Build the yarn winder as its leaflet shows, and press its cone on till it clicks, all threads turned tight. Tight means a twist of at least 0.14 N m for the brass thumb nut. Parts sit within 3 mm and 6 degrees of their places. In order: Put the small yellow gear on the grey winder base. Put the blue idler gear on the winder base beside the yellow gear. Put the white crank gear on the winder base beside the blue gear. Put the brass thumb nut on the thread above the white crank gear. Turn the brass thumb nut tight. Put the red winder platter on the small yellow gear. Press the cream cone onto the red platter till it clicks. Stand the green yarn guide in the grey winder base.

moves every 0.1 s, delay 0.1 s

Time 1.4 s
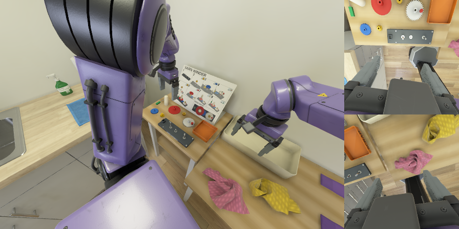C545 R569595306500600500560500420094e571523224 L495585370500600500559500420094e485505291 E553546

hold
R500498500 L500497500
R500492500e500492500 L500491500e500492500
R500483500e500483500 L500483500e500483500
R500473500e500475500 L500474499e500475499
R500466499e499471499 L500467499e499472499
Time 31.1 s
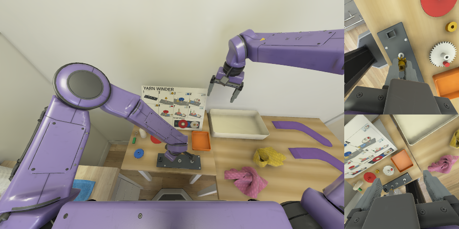C551 R555593350500600500591500458094e591519276 L499660303490599507560500580016e450541302 E500552

L500506501
L500506500
L500506500
L500507500
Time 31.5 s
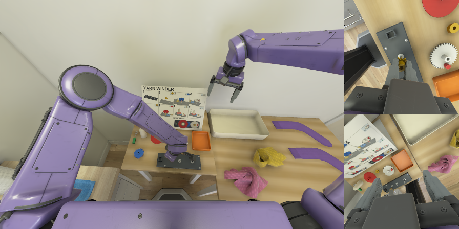C551 R555593350500600500591500458094e591519276 L499661303490599507559500581016e451542302 E500552

L500507500
L500507500
L500507500
L500507500
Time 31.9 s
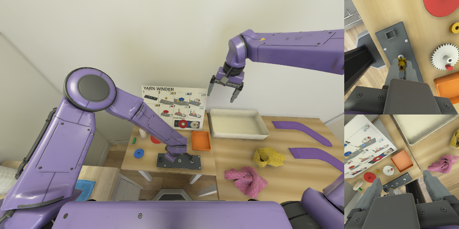C551 R555593350500600500591500458094e591519276 L499664303489599507559500581016e452544303 E500552

L500507500
L500507500
L500506500
L500506500
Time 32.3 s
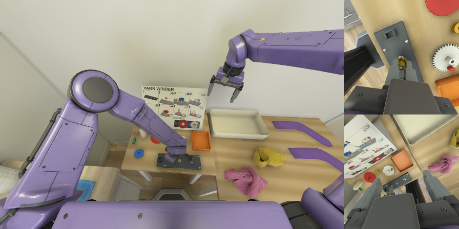C551 R555593350500600500591500458094e591519276 L499666303490599507559500581016e453546303 E500552

L500506500
L500507500
L500507500
L500507500
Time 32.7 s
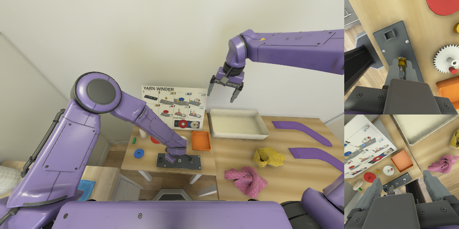C551 R555593350500600500591500458094e591519276 L499668303490599507559500581016e454547304 E500552

L500507500
L500507500
L500507500
L500507500
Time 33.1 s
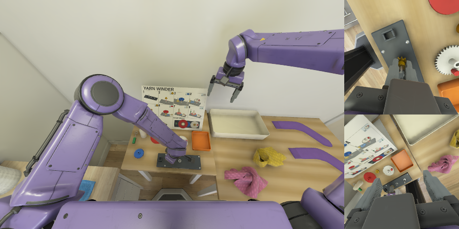C551 R555593350500600500591500458094e591519276 L499671303489599507559500581016e454549304 E500552

L500507500
L500507500
L500505500
L500503500
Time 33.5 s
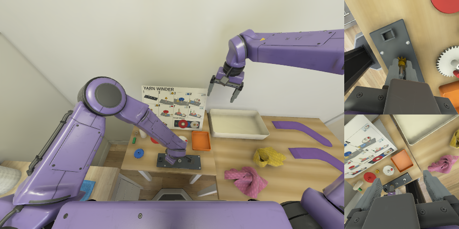C551 R555593350500600500591500458094e591519276 L499673303490599507559500581016e455551305 E500552

hold
hold
L500501500500500500512
hold
hold
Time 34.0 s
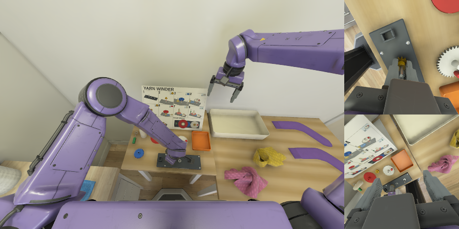C551 R555593350500600500591500458094e591519276 L499673303490599507559500581028e456551305 E500552

hold
L497492502
L491480506499500498500
L478473515498500497500
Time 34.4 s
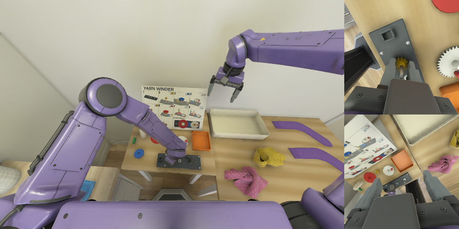C551 R555593350500600500591500458094e591519276 L499674303490599507559500581028e455551305 E500552

L462476524498499497500e453479499
L447485529497500497516e446483498
L438493529497500496500e441488496
L433500522496501495500
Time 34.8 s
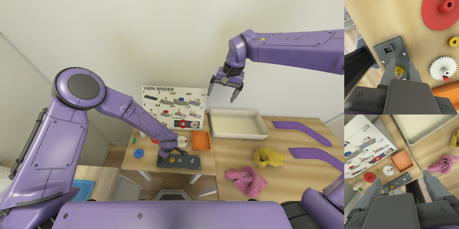C551 R555593350500600500591500458094e591519276 L489666310493600505558500581037e442544305 E500552

L431504513496501494500
L429507504496501495500
L428509499497501495500
L436514496497500496500
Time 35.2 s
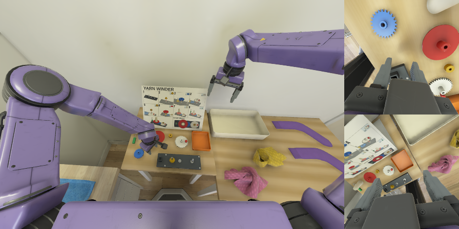C551 R555594350500600500591500458094e591519276 L467666316499600501559500581044e421543302 E500552

L449522496497500497500e465512491
L467524496498500498500
L483517498
L493508500
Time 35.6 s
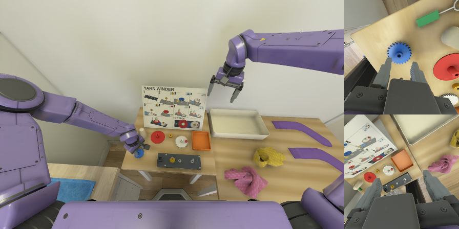C551 R556593350500600500591500458094e591519276 L449672315503600498559500580044e407546298 E500552

L498502500
hold
hold
L500508500500500500488
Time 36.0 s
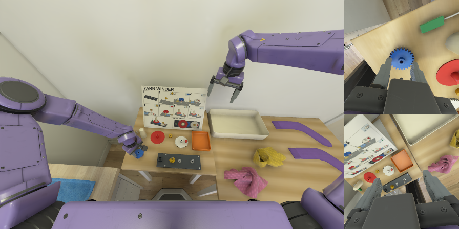C551 R555594350500600500591500458094e591519276 L447675315504600497560500580044e406547298 E500552

L500515500
L500516500
hold
hold
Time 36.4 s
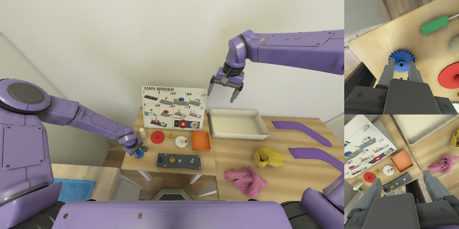C551 R555594350500600500591500458094e591519276 L447678315504600497560500580032e407550300 E500552

hold
hold
L501500500500500500468
hold
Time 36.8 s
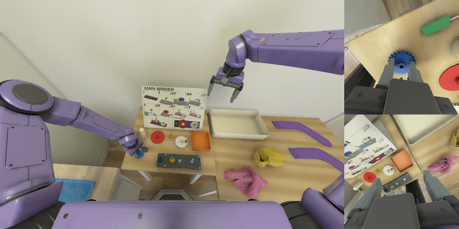C551 R555594350500600500591500458094e591519276 L447679315504600498559500580032e407551300 E500552

hold
L500500500
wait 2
L509488498
L521477496
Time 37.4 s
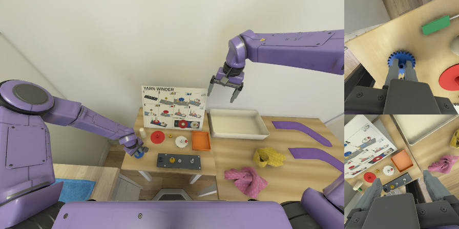C551 R555594350500600500591500458094e591519276 L447679315504600498559500580016e407551300 E500552

L538469493
L551468490
L559469489
L562469488499500500500e534486505
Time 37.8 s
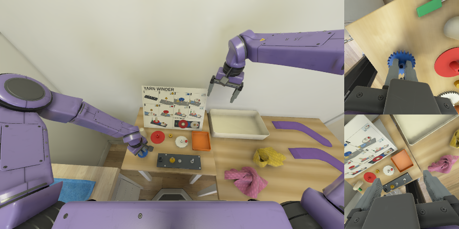C551 R556594350500600500591500458094e591519276 L457671313504600498559500580016e412546300 E500552

L562469489e535486504
L562469488
L563473488
L565478489500501499500
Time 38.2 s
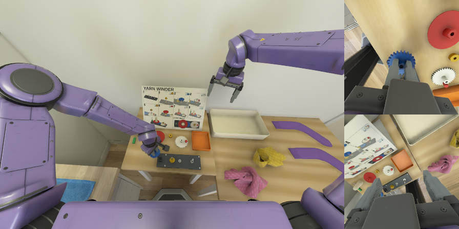C551 R555594350500600500591500458094e591519276 L477661309503600497559501580016e423541301 E500552

L567485490500502499500
L568492490e549509506
L563507489500503499500e552517506
L554522489e551524506
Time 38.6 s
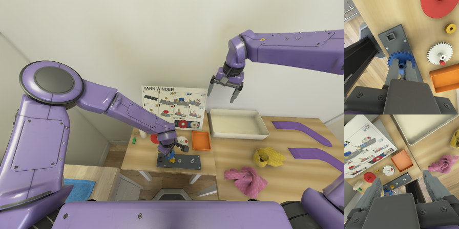C551 R555594350500600500591500458094e591519276 L498655306503600497561500580016e436541303 E500552

L533537490500502499500e539529507
L513542493500502499500
L500533496
hold
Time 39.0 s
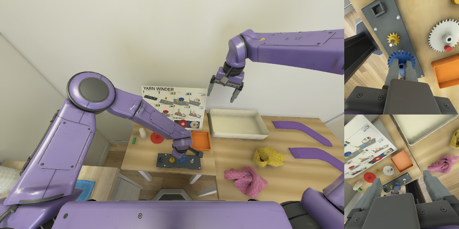C551 R555593350500600500591500458094e590519276 L511662303503600497562501578016e450549305 E500552

hold
hold
hold
hold
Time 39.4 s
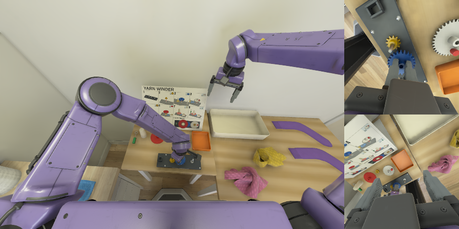C551 R556594350500600500591500458094e591519276 L511669302504600497563500578016e452552306 E500552

L499501500
L499503501500501500500
L499505501
L500506500
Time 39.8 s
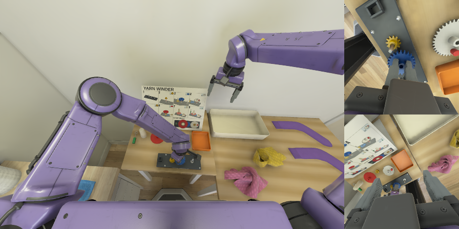C551 R555594350500600500591500458094e591519276 L511669302504600497563500578016e452552306 E500552

L500506500
L500506500
L500506500
L500506500
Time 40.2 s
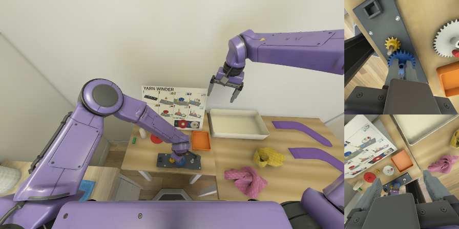C551 R555594350500600500591500458094e591519276 L511671302504600497564500577016e452554306 E500552

L500506500
L500506500
L500507500
L499507500
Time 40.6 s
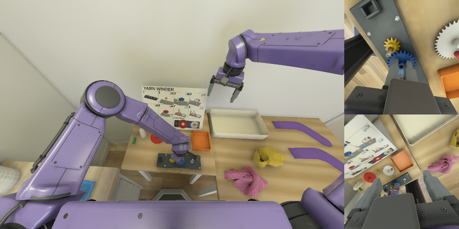C551 R555594350500600500591500458094e591519276 L511673302504600497564500577016e453555307 E500552

L499505500
L500503500
hold
hold
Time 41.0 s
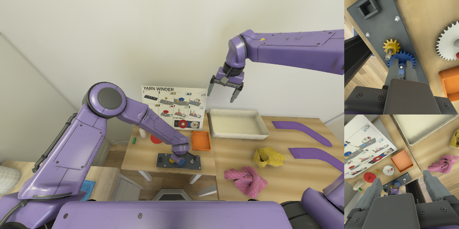C551 R555594350500600500591500458094e591519276 L511675302504600497564500577016e453557307 E500552

hold
L500500500
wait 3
L500500500500500500512
hold
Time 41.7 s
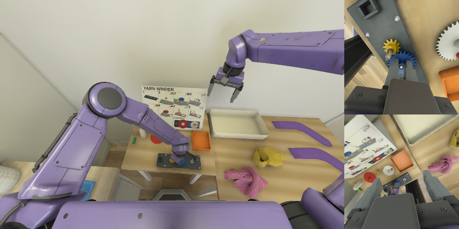C551 R555594350500600500591500458094e591519276 L511675302504600497564500577016e453556307 E500552

L500501500
hold
L500500500
L502489501
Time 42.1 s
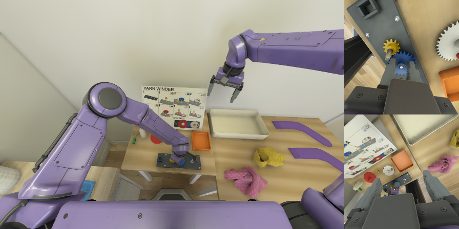C551 R555594350500600500591500458094e591519276 L511675302504600497564500577028e453557307 E500552

L504476503499498499500
L510470515498495497500
L515473531497491496516
L513480547497491496500
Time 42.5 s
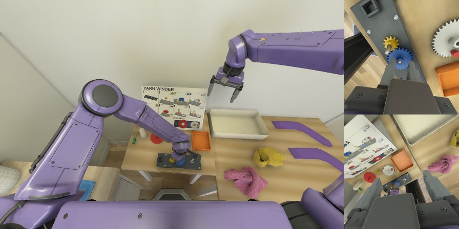C551 R555594350500600500591500458094e591519276 L512669304505600496562500578028e451554307 E500552

L507487556497492497500
L501496560498494497500
L500504560498496497500
L499515549499498497500
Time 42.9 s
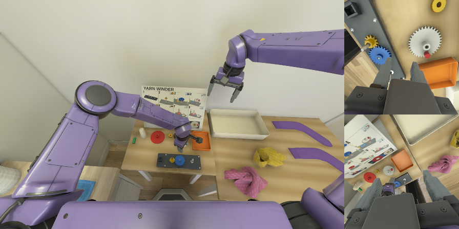C551 R555594350500600500591500458094e591519276 L515664320509599493555501584044e446558308 E500552

L499524535499498497500e506529504
L499523519e506521502
hold
hold
